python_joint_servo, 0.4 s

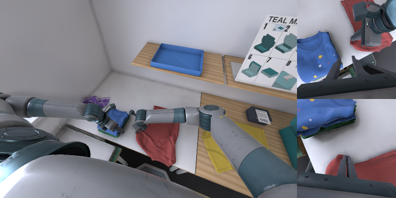R joints 59 -5 -110 87 52 -68 44, 411 184 798, 7 13 -99, 86 -51 0, 4. L joints 31 74 -76 137 44 -56 52, 331 292 900, 14 -27 -95, -30 -93 22, 44. Torso joints 876. Base. Head 18 52. Camera 125 27 1594, 58 19 -79, 31 -95 0
right.servo_j([1.027, -0.090, -1.912, 1.512, 0.916, -1.184, 0.772])
right.gripper.move(0.004)
left.servo_j([0.537, 1.290, -1.335, 2.393, 0.770, -0.972, 0.910])
left.gripper.move(0.044)
torso.move(0.876)
base.move(0.000, 0.000, 0.000)
head.move(0.315, 0.909)

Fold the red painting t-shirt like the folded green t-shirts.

right.servo_j([1.055, -0.020, -1.890, 1.673, 0.830, -1.200, 0.860])
right.gripper.move(0.006)
left.servo_j([0.537, 1.290, -1.335, 2.394, 0.769, -0.973, 0.911])
